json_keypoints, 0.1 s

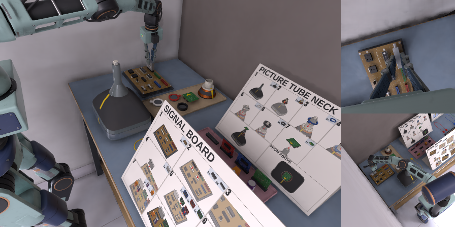R 675 338 83, 6 18 -98, 100 0 6, 15. Base. Camera 181 -629 624, 43 64 -64, 86 -51 6
{"arm": {"points": [668.3, 316.9, 200.6, 657.8, 337.9, 81.6, 692.9, 338.0, 83.7]}, "base": [0.0, 0.0, 0.000]}

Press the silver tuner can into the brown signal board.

{"arm": {"points": [668.2, 316.8, 195.6, 661.3, 337.9, 76.8, 689.3, 338.0, 78.5]}}
